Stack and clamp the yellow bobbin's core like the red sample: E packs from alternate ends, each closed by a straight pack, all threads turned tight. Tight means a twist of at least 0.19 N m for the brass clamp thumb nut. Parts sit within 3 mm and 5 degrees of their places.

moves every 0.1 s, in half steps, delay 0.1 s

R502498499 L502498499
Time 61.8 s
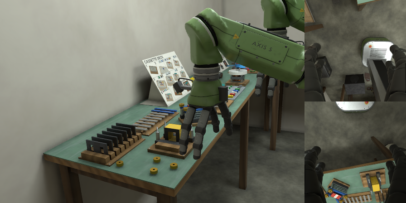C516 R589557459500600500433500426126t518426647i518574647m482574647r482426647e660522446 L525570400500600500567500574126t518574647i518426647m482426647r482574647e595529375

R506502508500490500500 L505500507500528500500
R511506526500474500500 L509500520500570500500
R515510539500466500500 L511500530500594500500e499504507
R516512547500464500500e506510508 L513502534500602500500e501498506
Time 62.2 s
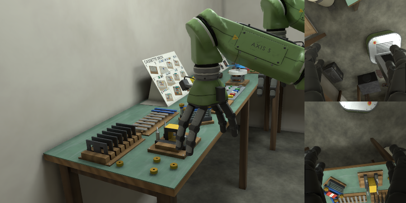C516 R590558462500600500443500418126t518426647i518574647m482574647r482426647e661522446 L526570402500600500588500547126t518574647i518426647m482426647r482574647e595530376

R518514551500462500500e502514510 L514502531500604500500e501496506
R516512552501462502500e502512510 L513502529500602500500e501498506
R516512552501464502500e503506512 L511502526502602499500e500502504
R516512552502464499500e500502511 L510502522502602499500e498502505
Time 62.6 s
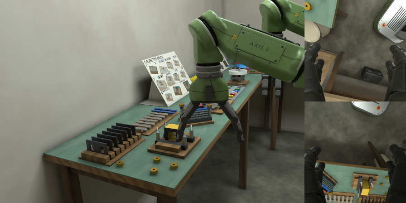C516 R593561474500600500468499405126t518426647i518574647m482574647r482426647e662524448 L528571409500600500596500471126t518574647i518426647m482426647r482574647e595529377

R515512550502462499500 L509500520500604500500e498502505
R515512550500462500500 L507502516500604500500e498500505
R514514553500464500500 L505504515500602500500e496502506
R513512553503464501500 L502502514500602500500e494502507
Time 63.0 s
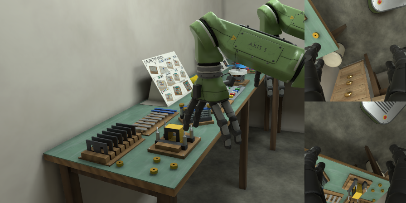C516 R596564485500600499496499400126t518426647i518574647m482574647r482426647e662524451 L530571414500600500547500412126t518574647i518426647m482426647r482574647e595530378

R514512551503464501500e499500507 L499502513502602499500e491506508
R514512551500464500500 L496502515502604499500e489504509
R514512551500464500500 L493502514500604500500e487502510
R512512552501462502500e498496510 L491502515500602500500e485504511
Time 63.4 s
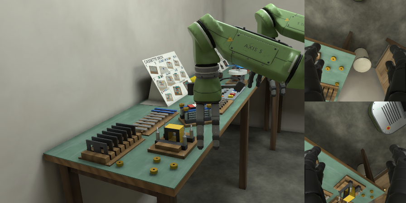C516 R599567497500600499524499403126t518426647i518574647m482574647r482426647e661523454 L529572417501600500470500404126t518574647i518426647m482426647r482574647e593530380

R512514552503462501500 L488502516500602500500e483502512
R511512550502464499500 L486502517501604502500
R511512550500464500500 L483502521501604502500
R511512550500464500500 L482502523500602500500e475504518
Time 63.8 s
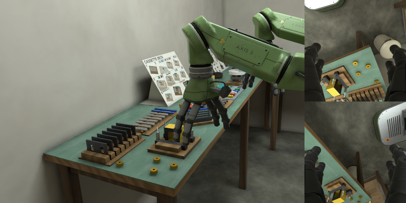C516 R601570508500600499551499414126t518426647i518574647m482574647r482426647e659522459 L525573421500600500412500453126t518574647i518426647m482426647r482574647e590531383

R511512550503464501500 L481502526500602500500
R511514550503464501500 L480502529502602499500
R510512544500472500500 L482500530503602501500e475502522
R508508534500488500500 L485500526501602502500
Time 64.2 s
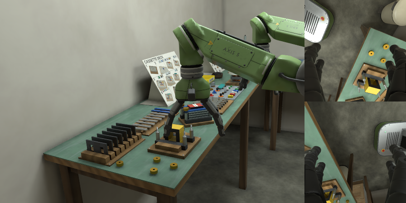C516 R603573520500600499572499431126t518426647i518574647m482574647r482426647e657520464 L521574427501600500404501529126t518574647i518426647m482426647r482574647e584533387

R507504521 L490500517501576502500
L497498508501534502500
hold
L503498497500500500500
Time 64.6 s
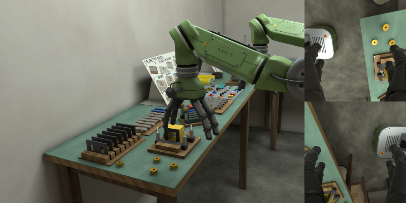C516 R603574524500600499574499433126t518426647i518574647m482574647r482426647e655520467 L519574431500600500426500568126t518574647i518426647m482426647r482574647e581533390

Re498520501
Re498518501
hold
hold
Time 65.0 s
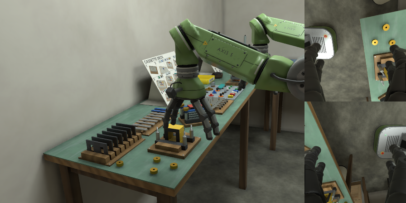C516 R603574524500600500574500433126t518426647i518574647m482574647r482426647e655522467 L519574430500600500426501567126t518574647i518426647m482426647r482574647e581533390

hold
hold
R504498498
R505496496 L503496497
hold
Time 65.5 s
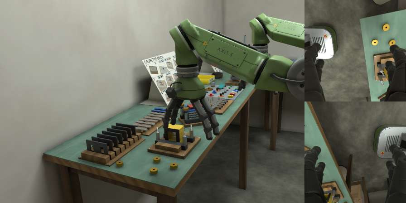C516 R604574524500600500574500433126t518426647i518574647m482574647r482426647e655522467 L519574430500600500426500567126t518574647i518426647m482426647r482574647e581533390

L504498498
hold
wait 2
B504500501
B510499503
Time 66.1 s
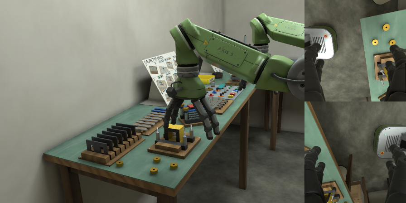C516 R604574523500600500574500433126t518426647i518574647m482574647r482426647e656522467 L519574430500600500426501567126t518574647i518426647m482426647r482574647e581533390

B516498505
B523498507
B529497508
B534497510
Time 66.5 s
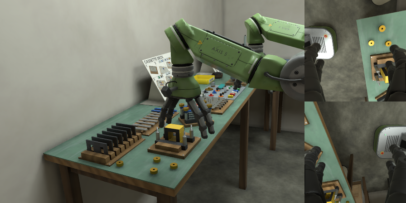C516 R598573527500600500575500434126t518426647i518574647m482574647r482426647e650522472 L514574433500600500425500566126t518574647i518426647m482426647r482574647e576533394

B539497511
B543496513
B547496514
B550496515
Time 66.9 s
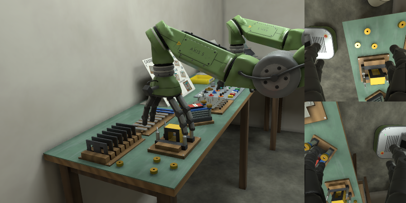C516 R582574537500600500577500436126t518426647i518574647m482574647r482426647e636522484 L501574441500600500423500564126t518574647i518426647m482426647r482574647e565533403

B552496515
R500500500 B554495515
B555495516
B555495516
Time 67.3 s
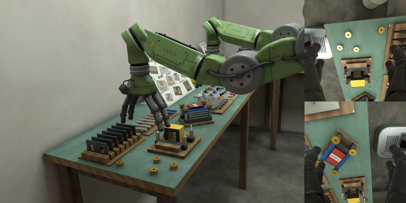C516 R559574550500600500580500440126t518426647i518574647m482574647r482426647e616522499 L483574450500600500420501560126t518574647i518426647m482426647r482574647e549533415

B554496516
B552496515
B550496515
B547496514
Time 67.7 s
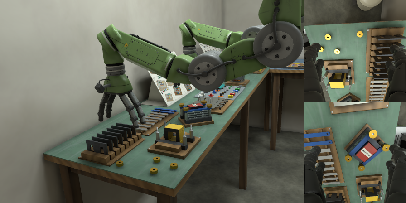C516 R535574563500600500583499444126t518426647i518574647m482574647r482426647e594522514 L464574459500600499417501556126t518574647i518426647m482426647r482574647e531533427

B544496513
B539496511
B534497510
B528497508
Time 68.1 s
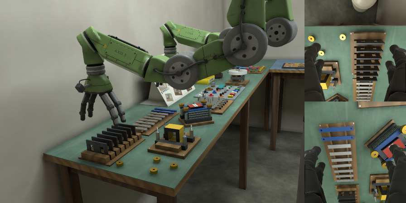C516 R515574572500600500585499447126t518426647i518574647m482574647r482426647e576522526 L448574465500600500415501553126t518574647i518426647m482426647r482574647e517533436

B523498507
B517498505
B510499503
B504500501
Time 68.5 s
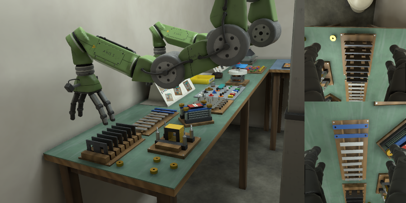C516 R504574577500600500586499449126t518426647i518574647m482574647r482426647e566522532 L440574468500600500414501551126t518574647i518426647m482426647r482574647e509533441

hold
hold
hold
hold
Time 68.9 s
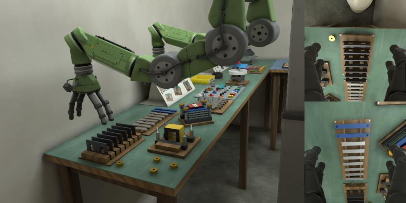C516 R503574577500600500586500449126t518426647i518574647m482574647r482426647e565522532 L439574468500600500414500551126t518574647i518426647m482426647r482574647e508533441

hold
R500494500 L500494500
R502480500e498482500 L502480500e498482500
R504464497e498466500 L504464497e498466500
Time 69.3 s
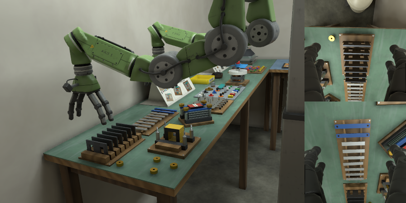C516 R503574577500600500586499449126t518426647i518574647m482574647r482426647e565522533 L439573469500600500414501551126t518574647i518426647m482426647r482574647e508533442

R504452497e498458502 L504452497e498456500
R504452499e498456502 L504450499e498456500
R502458500e498458502 L502458500e498458500
R502472500e498466500 L502472500e498468500
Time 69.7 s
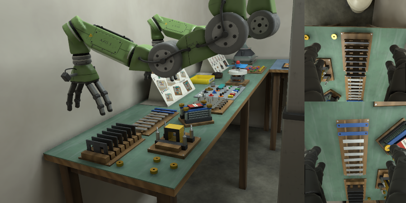C516 R503564577500600500586500449126t518426647i518574647m482574647r482426647e565513533 L439564468500600500414500551126t518574647i518426647m482426647r482574647e508524442

hold
R502498500
hold
hold
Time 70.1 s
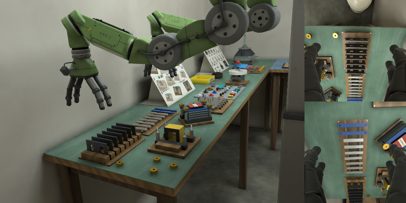C516 R503561577500600500586499449126t518426647i518574647m482574647r482426647e565509533 L439561468500600500414501551126t518574647i518426647m482426647r482574647e508520441

hold
L502498500 E496503
E477515
E450532
E430545
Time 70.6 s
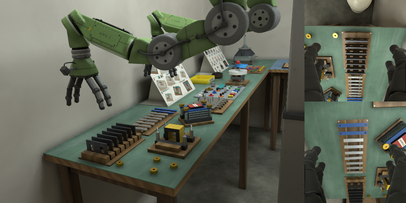C516 R503561577500600500586500449126t518426647i518574647m482574647r482426647e565509533 L439561469500600500414501551126t518574647i518426647m482426647r482574647e508520442

E431545
E452531
hold
hold
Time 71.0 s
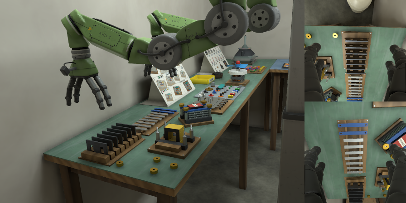C516 R503561577500600500586500449126t518426647i518574647m482574647r482426647e565509533 L439561469500600500414501551126t518574647i518426647m482426647r482574647e508520442

hold
hold
hold
hold
R501522497513500495500t500503500i500497500m500498500r500502500 L502518499t500497500i500503500m500503500r500497500
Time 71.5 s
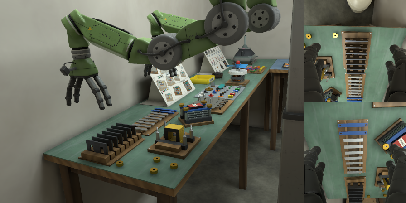C516 R503561577500600500586500449126t518426647i518574647m482574647r482426647e565509533 L439561469500600500414501551126t518574647i518426647m482426647r482574647e508520442

R497546495523500488500t500508500i500492500m500492500r500508500 L502538499501500502500t500492500i500509500m500509500r500491500
R494564494526500485500t500512500i500488500m500488500r500512500 L499552498t500488500i500512500m500512500r500488500
R495574496527500484500t500506501i500497501m500496501r500504501 L497558499t500495501i500504501m500504501r500496501
R495580496528498485500t500511502i500483503m500483503r500517503 L497562499t500488502i500518503m500518503r500482503
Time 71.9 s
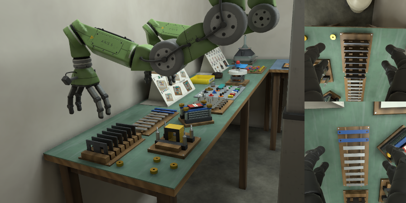C516 R502572577510598515586500449112t518436647i518564647m482564647r482436647e564513530 L438570468500600500414500551112t518564647i518436647m482436647r482564647e508524441

R494580494527498486500t500499499i500497499m500498499r500502499 L499564498t500501500i500503500m500503500r500497500
R494578494527500486500t500499498i500500498m500500498 L500562500t500501499i500501499m500501499r500499499
R495576496525500487500t500498499i500505498m500505498r500495498 L500560500t500502499
R496566498516500492500t500510501i500485501m500485501r500515501 L500550500t500490501i500514501m500514501r500486501
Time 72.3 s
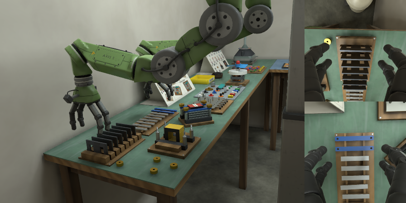C516 R501590576521591535586500449106t518438646i518560647m482560647r482440647e560520526 L438584469500600500414500551106t518563647i518441648m482441648r482559648e509530441

R499552498t500501500i500500499m500500499r500499500 L500538500t500498499i500499499m500499499r500501499
R502528499i500503499m500502499r500497499 L502520499t500501499
hold
L504498500
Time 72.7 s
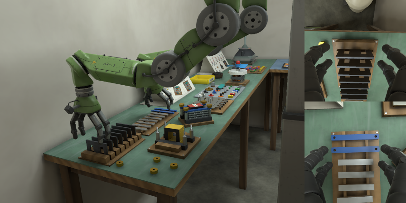C516 R500599576523589539586500449103t518440647i518558647m482558647r482441647e556524526 L437592468500600500414500551102t518560647i518442647m482442647r482558647e510532441

Rm500502500
hold
hold
L500498500
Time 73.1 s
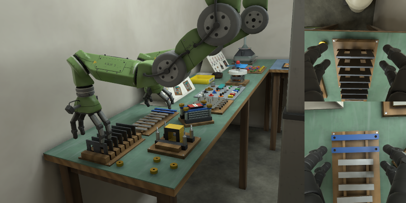C516 R500599576523589539586501449106t518439647i518561646m482561647r482439646e557524526 L437591469500600500414500551105t518561647i518440647m482440647r482560647e510532440

R501500502 L500498500
hold
hold
hold
R505520501 L503516501
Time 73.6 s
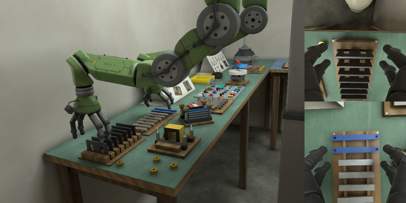C516 R500599577523589539586500449106t518439646i518561646m482561647r482439646e556524526 L437591469500600500414500551105t518561647i518440647m482439647r482561647e510532441

R508540505499498498500 L503534501
R505542504 L503536501
R501532502t500504500i500497500m500497500r500503500 L502526499500500500500t500496500i500503500m500503500r500497500
R503520501t500506500i500494500m500495500r500506500 L502516499t500493500i500505500m500505500r500495500
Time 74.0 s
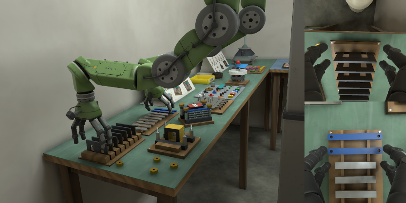C516 R501606577523589539587499450106t518439646i518561646m482561647r482439646e555525527 L437597469500600500414500551105t518561647i518439647m482439647r482561647e509533441

R503508498m500495500 L502508499t500494500i500505500m500505500r500495500
R503502498i500494500m500495500r500506500 Lt500497500i500505500m500505500r500495500
Ri500496500m500495500r500505500 Li500505500m500505500r500495500
Rt500501500 Lt500499500i500505500m500505500r500495500
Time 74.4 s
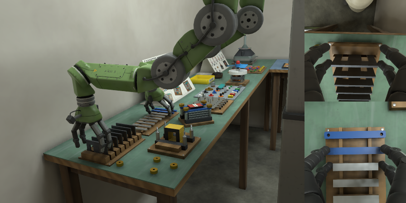C516 R501609577523589539587499450095t518444646i518555646m482556646r482445646e554526527 L437600469500600500414500551094t518554647i518445646m482444646r482555646e509533441

Rt500502500m500499500r500501500 Lt500498500m500501500r500499500
Rt500499500i500497500m500497500r500503500 Lt500497500
Rt500506501i500488501m500488501r500512501 Lt500499501i500504501m500505501r500495501
Rt500513501i500477500m500476500r500524500 Lt500490500i500518499m500520500r500480500
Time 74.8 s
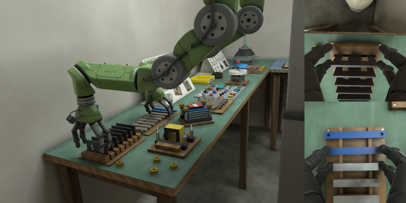C516 R501609578523589539587499450091t518446646i518552646m482555646r482445646e554526527 L437600469500600500414500551088t518553647i518449646m482444646r482555646e509533441

Rt500518500i500473498m500469499r500531499 Lt500480499i500533496m500536497r500465497
Rt500497499i500510499m500498500r500501500 Lt500475497i500537493m500543494r500458494
R503496501i500519500m500498500 Lt500508500i500485501m500504500r500498500
R503484501 Lr500498500
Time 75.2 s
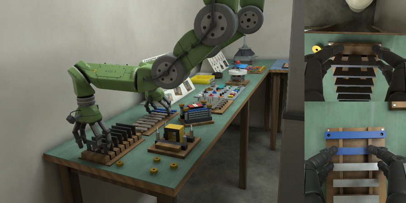C516 R501609578523589539587500450056t518459647i518531646m482554647r482447647e554526527 L437600469500600500414500551041t518534646i518477644m482447646r482552647e509533441

R502464499m500496501r500503501 Lm500505500r500497500
R502432496m500496500 Lr500495500
R505408490m500495500r500505500 L503496498m500507500r500494500
R513420460493502504500m500495500r500505500 L503482498m500508501
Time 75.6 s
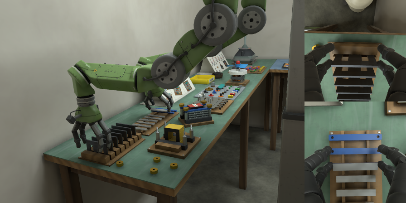C516 R501601577523589539587500450087t518448646i518552647m482554647r482445647e557524526 L437600469500600500414500551083t518550647i518451647m482446646r482554646e509533441

R522448428486502508500r500506500 L502462499m500508501r500493501
R528474411483500510500m500494500e552494471 L503430501m500509501r500492501e497492502
R530494403480500510500t500498500i500502500m500496500r500505500 L509408499r500491501
R532502397482500509500m500496501 L538416493m500510501r500490501
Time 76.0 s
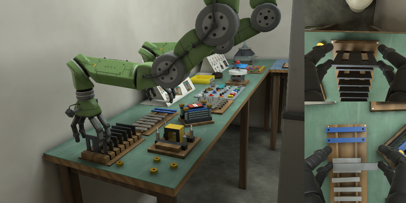C516 R504588564517593532587501450088t518448646i518552646m482554646r482445646e567522521 L437592469500600500414500551085t518551647i518450647m482446646r482555646e510533441

R530504395482500509500r500505501 L571440490r500489501
R531504395480500510500 L594468486m500511500r500488500
R532504397480500510500m500495501 L601488481t500502500i500497500m500508501r500491501
R532504397480502510500 L590498483r500491501
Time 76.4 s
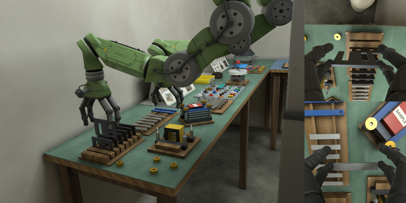C516 R510589541510598519587501450091t518446646i518553647m482555647r482446647e580524515 L450578467499600500414499551085t518551647i518450647m482447647r482554647e520532437

R529504396480502510500 L570500488r500491501
R529506396480500510500m500494500r500505500 L538500493m500509500r500491500
R528506399480500510500 L512500500
R523504414487500505500 Lr500491500
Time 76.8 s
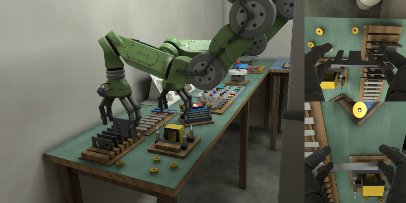C516 R517590519503600506587501450091t518446646i518553647m482554647r482446647e592525513 L465578464499600500414499551089t518553647i518448647m482446647r482554647e533534432

R518502433r500506500 L502500499
R511500461
Lm500510500
R505500497498500501500 Lr500490500
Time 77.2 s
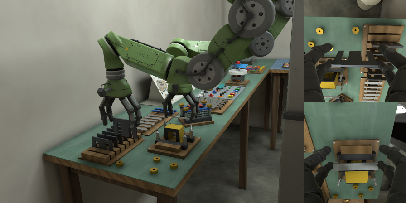C516 R520590504500600501587500450091t518446646i518553647m482554647r482446646e596526513 L465578464500600500414500551089t518553647i518447647m482446647r482554647e533534432

Rr500506501
hold
hold
hold
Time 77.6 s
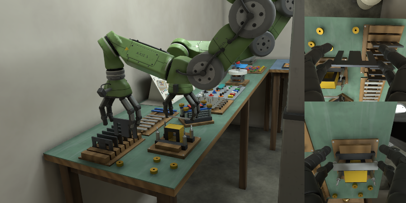C516 R520590504500600500586500450091t518446646i518553647m482554647r482446647e597526513 L465578464500600500414500551089t518553647i518447647m482446646r482554646e533534432

hold
Rm500494500r500507500
hold
Lm500511501
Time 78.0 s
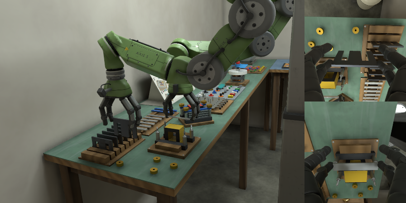C516 R520590504500600500586500450091t518446646i518553647m482554646r482446647e597526513 L465579464500600500414500551089t518553647i518447647m482446646r482554646e533534432

R502512499m500493501
R502542499
R500564500 Lm500511500r500489500
R501562502r500506501
